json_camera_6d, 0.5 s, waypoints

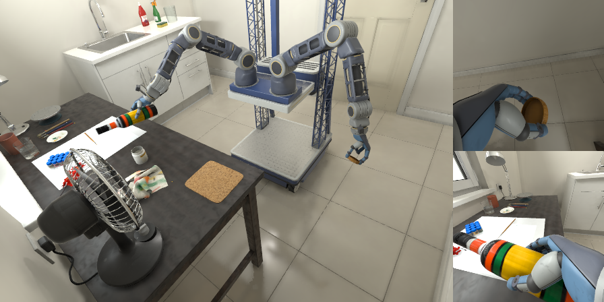R -466 -179 1242, -38 93 -1, -64 -25 73, 57, tips 13 6 105, 18 74 105, 3 75 105, -10 75 102. L 563 33 1088, -44 82 36, -90 -43 -12, 49, tips 13 -10 105, 21 -71 105, 6 -72 105, -8 -36 47. Camera 1457, -14 -76 -64
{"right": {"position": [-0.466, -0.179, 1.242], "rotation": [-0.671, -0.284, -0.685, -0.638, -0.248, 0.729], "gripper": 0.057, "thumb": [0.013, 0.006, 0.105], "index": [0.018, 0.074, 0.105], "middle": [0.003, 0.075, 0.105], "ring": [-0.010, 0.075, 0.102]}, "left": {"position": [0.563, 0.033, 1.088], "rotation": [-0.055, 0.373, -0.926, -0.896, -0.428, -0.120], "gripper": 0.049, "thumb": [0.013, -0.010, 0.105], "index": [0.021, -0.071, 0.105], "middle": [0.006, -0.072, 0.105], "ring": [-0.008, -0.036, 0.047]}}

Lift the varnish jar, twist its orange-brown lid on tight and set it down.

{"right": {"position": [-0.530, -0.174, 1.264], "rotation": [-0.462, -0.154, -0.873, -0.783, -0.392, 0.483], "gripper": 0.042, "thumb": [0.017, 0.051, 0.092], "index": [0.017, 0.047, 0.102], "middle": [0.004, 0.060, 0.102], "ring": [-0.009, 0.068, 0.102]}, "left": {"position": [0.455, 0.017, 1.028], "rotation": [-0.044, 0.321, -0.946, -0.751, -0.635, -0.181], "gripper": 0.034, "thumb": [0.016, -0.054, 0.089], "index": [0.018, -0.047, 0.101], "middle": [0.004, -0.049, 0.098], "ring": [-0.008, -0.036, 0.047]}}
